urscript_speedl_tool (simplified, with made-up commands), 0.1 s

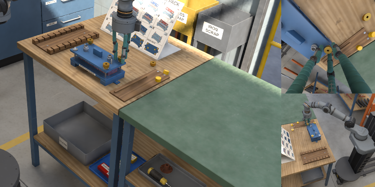R 0 852 1505, 0 100 -1, 68 0 73, 35. Base. Camera 1812, 6 57 82, 100 -10 0

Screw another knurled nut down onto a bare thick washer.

speedl(in_tool([0.000, 0.000, 0.000, 0.02, 0.01, -2.22]), a=5)
rq_move(185)
set_base([0.000, 0.000, 0.00])
